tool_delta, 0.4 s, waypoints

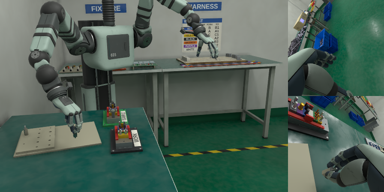R -243 344 821, 0 100 1, 81 1 -59, 4, tips 13 31 104, 20 48 106, 5 48 105, -8 36 47. L 311 180 1356, 0 100 0, -66 0 75, 81, tips 13 10 103, 18 -89 104, 3 -89 105, -11 -90 102. Base. Camera 416, -1 27 96, 100 3 0

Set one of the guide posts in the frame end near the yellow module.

R559599493500499453496t501512496i498493498m501495498r500500500 L500500500500500500500 B500500500
